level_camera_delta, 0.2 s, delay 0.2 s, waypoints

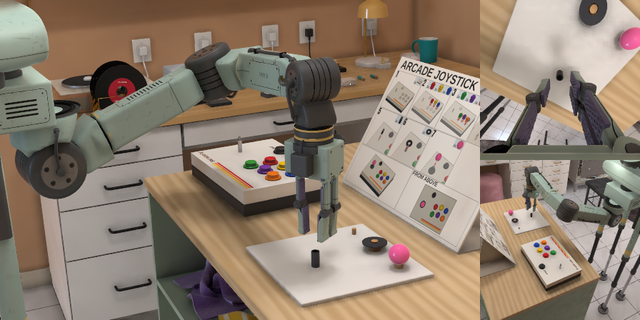R 101 519 1232, 0 100 0, 80 0 -60, 32. Base. Camera 602, -1 31 95, 100 5 0

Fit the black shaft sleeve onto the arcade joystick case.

R500511499500501500501 B500500500
